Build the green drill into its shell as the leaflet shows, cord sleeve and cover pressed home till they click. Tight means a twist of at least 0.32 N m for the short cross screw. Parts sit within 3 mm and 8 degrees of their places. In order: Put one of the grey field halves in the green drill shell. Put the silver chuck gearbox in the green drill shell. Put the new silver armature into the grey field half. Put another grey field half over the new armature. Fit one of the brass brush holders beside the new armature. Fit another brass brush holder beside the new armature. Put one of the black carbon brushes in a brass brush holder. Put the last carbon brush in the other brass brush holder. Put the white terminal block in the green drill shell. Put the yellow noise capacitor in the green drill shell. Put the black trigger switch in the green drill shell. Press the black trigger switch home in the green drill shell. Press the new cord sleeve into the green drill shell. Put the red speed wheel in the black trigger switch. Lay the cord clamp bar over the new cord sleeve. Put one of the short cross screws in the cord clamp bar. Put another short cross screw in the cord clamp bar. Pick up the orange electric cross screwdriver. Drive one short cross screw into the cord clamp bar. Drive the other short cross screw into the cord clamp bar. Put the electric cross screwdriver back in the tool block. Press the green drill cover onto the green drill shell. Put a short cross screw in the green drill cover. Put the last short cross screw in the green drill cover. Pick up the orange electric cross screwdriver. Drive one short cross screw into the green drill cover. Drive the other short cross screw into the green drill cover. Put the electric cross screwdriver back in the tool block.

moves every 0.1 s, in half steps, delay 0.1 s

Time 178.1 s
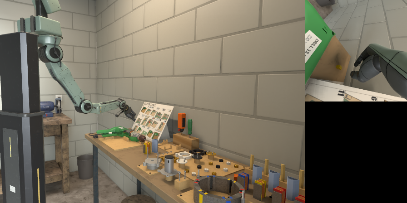C505 R460585729566572519476497597009t520536648i521576650m508552589r487548580e378541624

R509494504495518525500
R507494504497516524500
R506496501498512520500
R502498500
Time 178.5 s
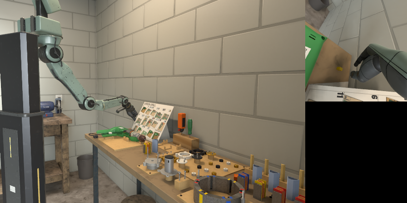C505 R461585729554584509488497599009t520536648i521576650m508552589r487548580e382536629

R500498502499502504500
hold
hold
hold
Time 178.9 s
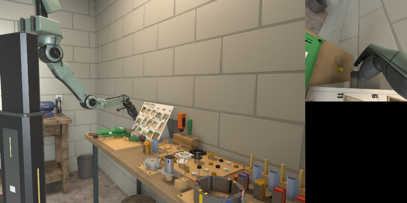C505 R461584729549587507491497600009t520536648i521576650m508552589r487548580e384534630

hold
hold
R500512498
R500528498
R500548498500500498500
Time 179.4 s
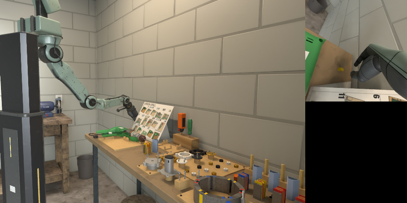C505 R461586729549587507491497600009t520536648i521576650m508552589r487548580e384534630

R500560500
R500556500
R500542500
R500530498
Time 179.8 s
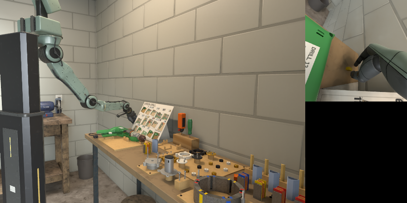C505 R462598729550586507491497600009t520536648i521576650m508552589r487548580e384534631

R500520500
R500510500
hold
hold
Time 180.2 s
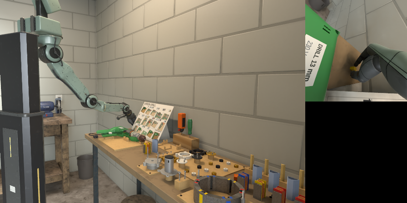C505 R462602729550586507491497600009t520536648i521576650m508552589r487548580e385533631

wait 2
Rt500503500i501497500
Rt500504500i501496500
Rt500504500i501495500
Rt500504500i500496500
Rt500503500i500496500
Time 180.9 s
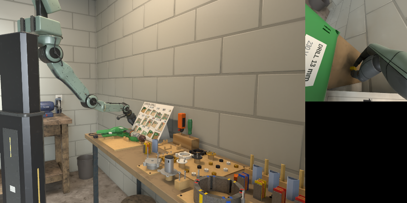C505 R462602729550586507491497600004t520539648i522573650m508552589r487548580e385533631

Rt499503500i500495500
Rt500501500i500498500
Rt500505498i501494498m500500498r500500498
Rt501510497i502490496m500499496r500500496
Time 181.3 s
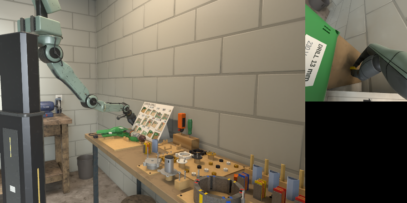C505 R462602729550586507491497600001t519541649i521570651m508552589r487548580e385533631

Rt501512496i502489495
Rt501512497i502489496m500500496r500500496
Rm500500496r500500497
Rm500500496r500500497
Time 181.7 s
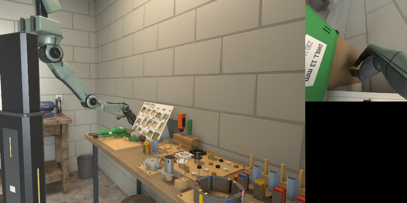C505 R462602729550586507491497600000t520542648i522569649m508552585r487548576e385533631

Ri502488496m500500496r500501497
hold
R500492500m500500496r500501497
R500478500
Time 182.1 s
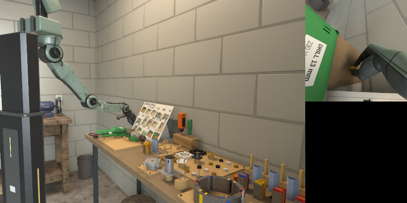C505 R462602729550586507491497600000t520543648i522569650m508552580r487549572e385533631

R493466492500504500500m500501497r500501497
R482456480500510500500
R468456467500518502500
R458462457500524502500m500501499r500501499
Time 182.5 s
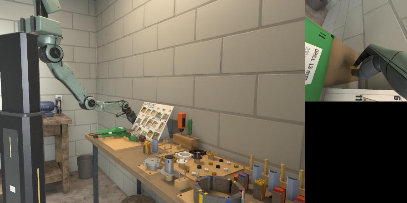C505 R460595727550586506494497600000t520543648i522569650m508553577r487550569e382537628

R451470449500528500500
R446472444500532500500
R445470440500536502500
R448470436498536502500
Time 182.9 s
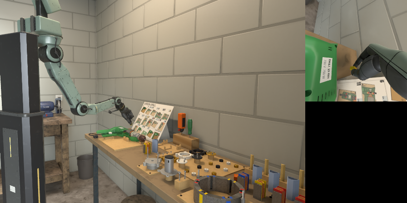C505 R449587715550587496514496599000t520543648i522569650m508554576r487551568e370546619

R453474433498536500500
R461480431500536502500
R470486428500536502500
R481492425498536502500
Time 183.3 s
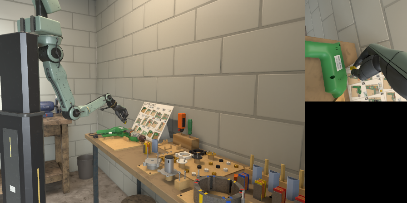C505 R439581700546587484540496591000t520543648i522569650m508554576r487551568e360552610

R488498422498536502500
R496502420498536502500
R503508417498536502500
R509512416498536500500
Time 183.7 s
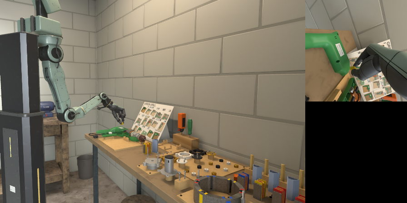C505 R436580683539588473563496577000t520543648i522569650m508554576r487551568e354554602

R514512415500536500500
R513514417500536502500
R512514423498532502500
R509518447498522500500
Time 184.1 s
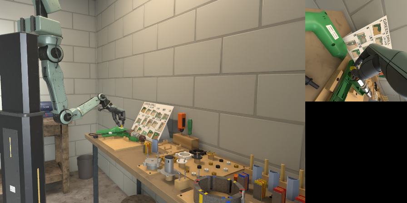C505 R437583664529589464582496558000t520543648i522569650m508554576r487551568e351556596

R503520474498510500500
R502514492498504500500
R500506498t502511496
hold
